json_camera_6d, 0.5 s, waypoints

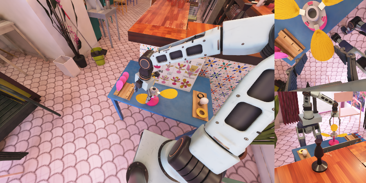R 30 27 627, -6 59 81, 67 62 -40, 100. Base. Camera 732, 0 -56 -83
{"arm": {"position": [0.030, 0.027, 0.627], "rotation": [0.741, -0.514, 0.432, 0.669, 0.624, -0.404], "gripper": 0.100}, "base": [0.000, 0.000, 0.000]}

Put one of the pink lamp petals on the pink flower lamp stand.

{"arm": {"position": [-0.048, -0.068, 0.661], "rotation": [0.691, -0.683, 0.239, 0.715, 0.694, -0.086], "gripper": 0.090}, "base": [0.000, 0.000, 0.000]}
